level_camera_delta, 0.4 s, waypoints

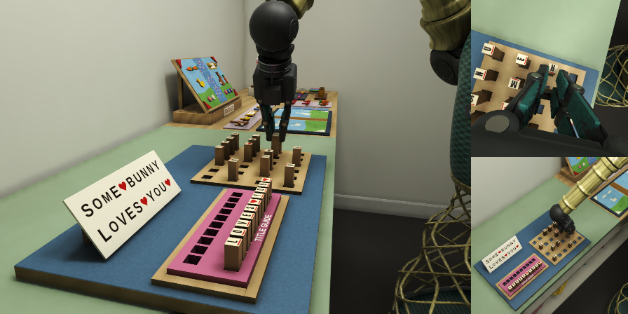R 93 176 780, 11 90 42, 97 0 -25, 15. Camera 1036, 0 30 95, 100 -1 0

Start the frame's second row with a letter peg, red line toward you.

R480449461500439499493
